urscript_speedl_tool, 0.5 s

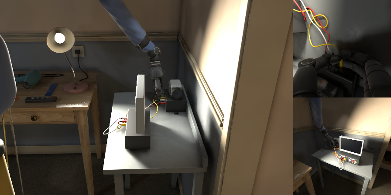R 73 753 1446, 12 89 -43, 4 43 90, 0, tips 0 -15 159, 15 4 161, -15 12 162. Base. Camera 787, 0 46 89, 100 0 0

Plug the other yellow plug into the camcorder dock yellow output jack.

speedl(in_tool([-0.007, 0.000, -0.001, -0.02, -0.02, -0.01]), a=5)
rq_move(255)
set_thumb([0.000, 0.000, 0.000])
set_index([0.000, 0.000, 0.000])
set_middle([0.000, 0.000, 0.000])
set_base([0.000, 0.000, 0.000])
